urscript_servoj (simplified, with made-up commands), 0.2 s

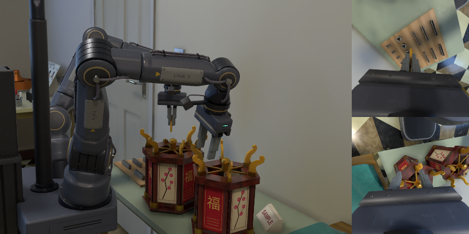R joints -64 -16 -80 93 -19 89 -15, 321 -408 292, 0 29 -96, 1 96 29, 48. L joints -16 32 -1 82 -20 73 76, 510 142 228, 0 0 -100, -80 59 0, 5. Torso joints 447. Base. Camera -312 -1381 642, 47 85 -22, 88 -48 2
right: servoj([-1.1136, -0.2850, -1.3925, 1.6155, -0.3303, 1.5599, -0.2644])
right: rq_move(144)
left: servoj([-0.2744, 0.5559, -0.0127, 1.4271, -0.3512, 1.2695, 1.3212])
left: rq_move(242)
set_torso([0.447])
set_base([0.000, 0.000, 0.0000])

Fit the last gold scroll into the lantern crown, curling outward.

left: servoj([-0.4209, 0.5104, -0.0387, 1.4716, -0.3111, 1.3078, 1.6774])
left: rq_move(254)
set_base([0.000, 0.000, -0.0003])
